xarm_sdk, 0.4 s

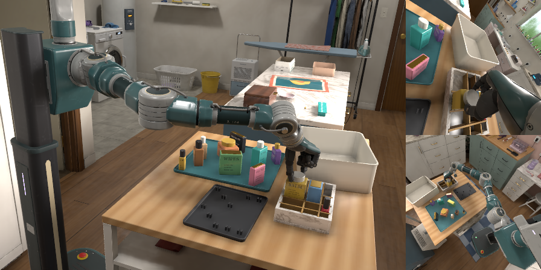R 252 -788 112, 0 -8 -100, 98 -21 2, 23, tips 16 19 124, 14 70 125, 6 45 63, -10 43 56, -22 42 51. Base. Camera -724 -1141 618, 76 54 -37, 59 -80 4
arm.set_servo_cartesian([252.1, -788.4, 111.5, 179.0, 4.2, 77.6])
arm.set_gripper_position(206)
arm.move_thumb(15.5, 19.4, 124.3)
arm.move_index(14.3, 70.3, 125.1)
arm.move_middle(6.3, 45.0, 62.6)
arm.move_ring(-9.9, 42.5, 55.8)
arm.move_little(-21.7, 41.6, 50.8)
base.move(0.0, 0.0, 0.0)

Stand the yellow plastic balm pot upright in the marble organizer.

arm.set_servo_cartesian([251.3, -788.9, 101.6, 179.0, 4.1, 78.1])
arm.set_gripper_position(71)
arm.move_thumb(16.0, 39.3, 119.6)
arm.move_index(17.0, 52.4, 120.3)
arm.move_middle(6.3, 45.1, 62.5)
arm.move_ring(-10.4, 42.0, 56.4)
arm.move_little(-21.1, 41.4, 51.0)
base.move(-0.1, 0.0, 0.0)
